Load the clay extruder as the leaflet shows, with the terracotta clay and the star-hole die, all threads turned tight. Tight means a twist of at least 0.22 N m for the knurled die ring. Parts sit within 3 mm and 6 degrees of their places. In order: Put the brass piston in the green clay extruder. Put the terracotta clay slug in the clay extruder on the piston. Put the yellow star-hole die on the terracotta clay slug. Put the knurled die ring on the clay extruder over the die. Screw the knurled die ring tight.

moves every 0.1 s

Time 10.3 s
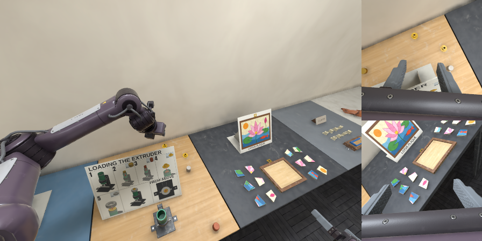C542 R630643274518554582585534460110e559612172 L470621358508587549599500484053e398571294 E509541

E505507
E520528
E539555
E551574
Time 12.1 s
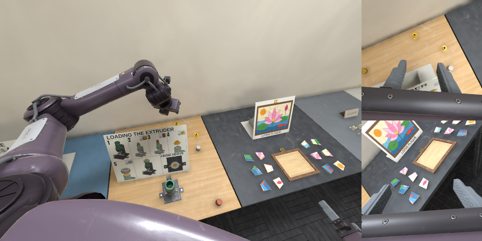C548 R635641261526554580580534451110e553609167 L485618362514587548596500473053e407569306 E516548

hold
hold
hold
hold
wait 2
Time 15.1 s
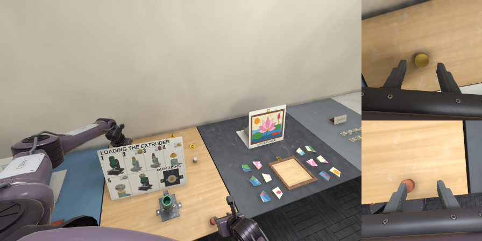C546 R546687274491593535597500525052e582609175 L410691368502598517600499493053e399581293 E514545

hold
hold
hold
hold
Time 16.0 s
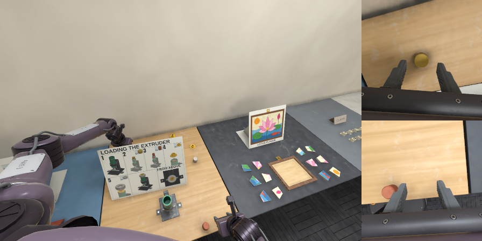C546 R546687275491593535597500525052e582609175 L410691368502598518600499493053e400581294 E514545

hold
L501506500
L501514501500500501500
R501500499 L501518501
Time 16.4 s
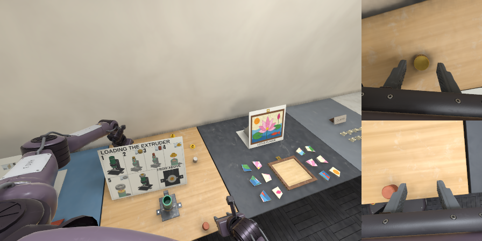C546 R546687275491593535597500525052e582609175 L411695369501598517600500493053e403583295 E514545

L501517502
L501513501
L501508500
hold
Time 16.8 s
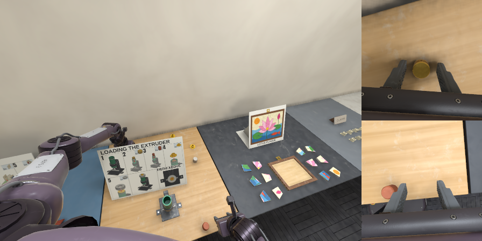C546 R546687275491593535597500525052e582609175 L411701370501598517600500493053e409587297 E514545

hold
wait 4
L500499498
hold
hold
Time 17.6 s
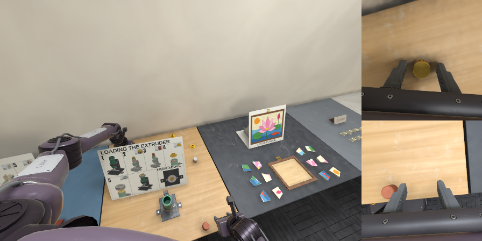C546 R546687275491593535597500525052e582609175 L410701370501598517600500493053e409587297 E514545

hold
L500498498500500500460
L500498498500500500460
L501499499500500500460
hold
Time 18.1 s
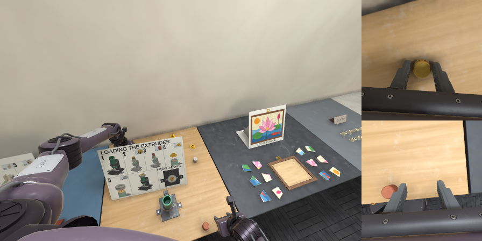C546 R546687275491593535597500525052e582609175 L410701370501598517600500493032e409587297 E514545

L501498499500500500461
hold
R498500498 L501494498
R495500496500498500500e506499504 L501486498
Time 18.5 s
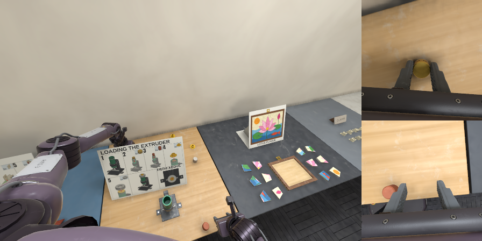C546 R546687274491593535597500525052e582609175 L410700369501599517600500493030e408587297 E514545

R490500493500495500500e513498507 L503473498500501500500
R485500490500493500500e517497509 L507459498500502500500
R481500488500492500500e518497511 L511450496500503500500
R479500487500491500500e517497512 L515447495500503500500
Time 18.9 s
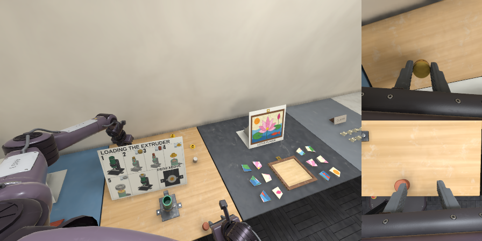C546 R539687271488593534594500534052e590607178 L413684369501598517600500491030e398578293 E514545

R479500486500491500500e515498513 L518448495500503500500
R481500487500491500500e514498513 L520448494499503500500
R485500489500493500500e511499512 L521449492499504500500
R490500492500496501500e507500508 L523449491500504499500
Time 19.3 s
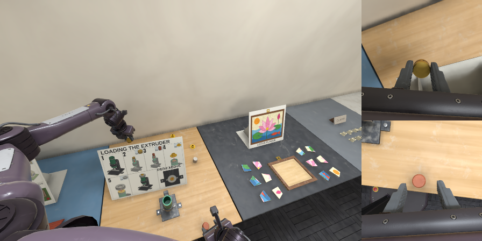C546 R530688266484593532589500546052e596606184 L422659366502598517599500485030e391569290 E514545

R495500495500498501500e504500505 L523450489500504499500
L523451486499505500500
L524452483499506500500
L525454479500506500500e496483499
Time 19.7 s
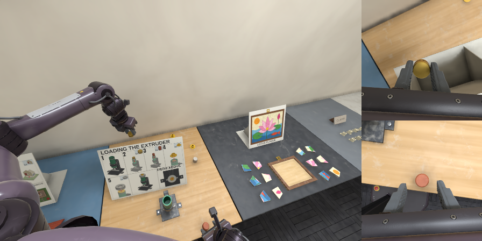C546 R529688265483593532588500547052e597606185 L432637360504598517597500477030e388563289 E514545

L525460472500506500500e494477497
L524468464499506500500e493479494
L524480457499506500500e492483492
L524494453499505499500e493488492
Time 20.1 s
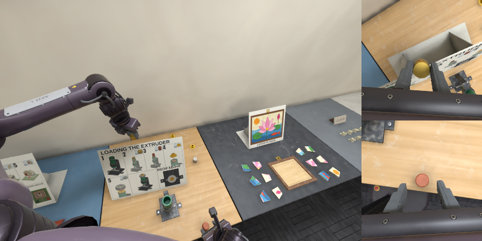C546 R529688265483593531588500547052e597606186 L441627346505598517595501469030e384554286 E514545

L524505451499503499500
L524512451
L525517453
L525519455
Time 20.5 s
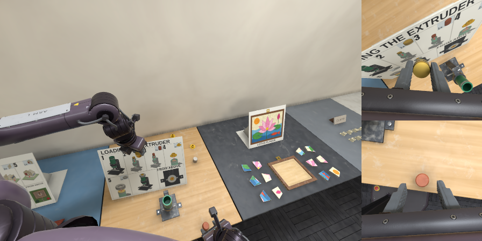C546 R529688265483593531588500547052e597606186 L453632323506598517594500467030e382554283 E514545

L526521455
L527522456
L526523457
L527522458e524509527
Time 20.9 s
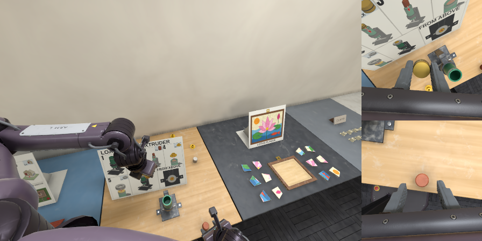C546 R529688265483593531588500547052e597606186 L464643304506598516594499467030e387560290 E514545

L527522457e533508532
L528522458e543508537
L527521459e552505538
L525518463e558505534
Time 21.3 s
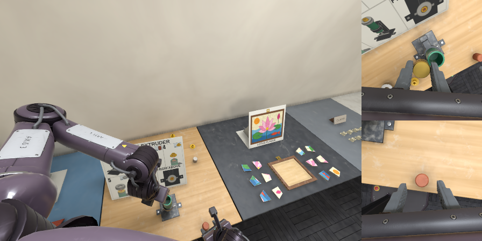C546 R529687265483593531588500547052e597606186 L475651288506598516594499467030e406563306 E514545

L519515470e552506523
L513510479e536507513
L506504488
L501501495
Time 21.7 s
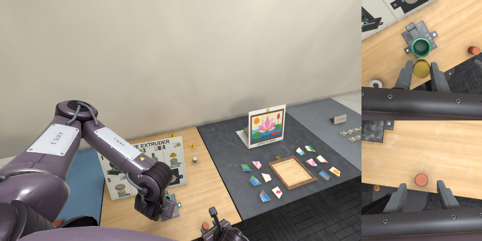C546 R529688265483593532588500547052e596606186 L481656279506598516594500467030e422566313 E514545

hold
hold
hold
hold
hold
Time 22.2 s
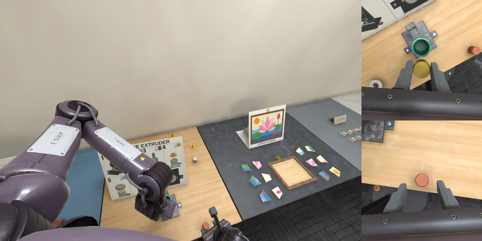C546 R529687265483593531588500547052e597606186 L481657279506598516594499467030e423566313 E514545

R499499498 L499500499
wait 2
R500500499
hold
L500499500
